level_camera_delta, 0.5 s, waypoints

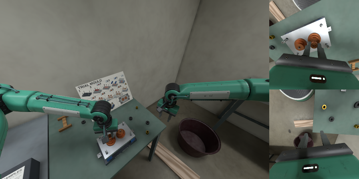R 190 482 355, 1 100 0, -79 0 61, 44. L -141 507 253, 0 100 0, -99 0 -11, 24. Base. Camera 638, 0 59 81, 100 0 0

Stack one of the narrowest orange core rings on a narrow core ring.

R500500500500500500500 L499514499500500500477 B500500500
